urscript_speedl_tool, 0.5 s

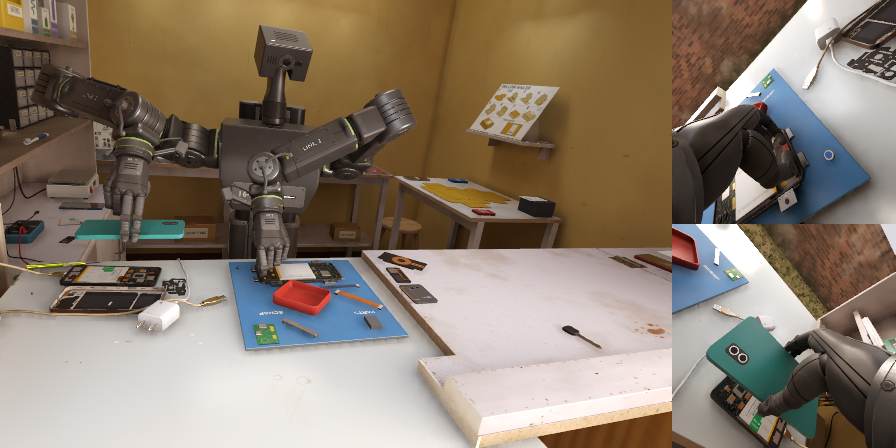R -319 273 699, -7 100 -3, 30 -1 -95, 72, tips 13 -2 105, 19 82 105, 4 82 105, -9 36 47, -19 35 43. L -103 364 761, 0 100 1, -31 -1 95, 3, tips 15 -28 91, 15 -50 92, 5 -37 53, -8 -34 49, -18 -34 44. Base. Camera 375, 4 31 95, 99 -12 0

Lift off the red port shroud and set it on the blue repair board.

speedl(in_tool([0.000, 0.000, 0.000, 0.00, 0.00, 0.00]), a=5) # right
rq_move(75) # right
set_thumb([0.000, 0.000, 0.000]) # right
set_index([0.000, 0.000, 0.000]) # right
set_middle([0.000, 0.000, 0.000]) # right
set_ring([0.000, 0.000, 0.000]) # right
set_little([0.000, 0.000, 0.000]) # right
speedl(in_tool([0.001, -0.001, -0.005, 0.00, 0.00, 0.00]), a=5) # left
rq_move(255) # left
set_thumb([0.000, 0.000, 0.000]) # left
set_index([0.000, 0.000, 0.000]) # left
set_middle([0.000, 0.000, 0.000]) # left
set_ring([0.000, 0.000, 0.000]) # left
set_little([-0.001, -0.002, -0.002]) # left
set_base([0.000, 0.000, 0.000])
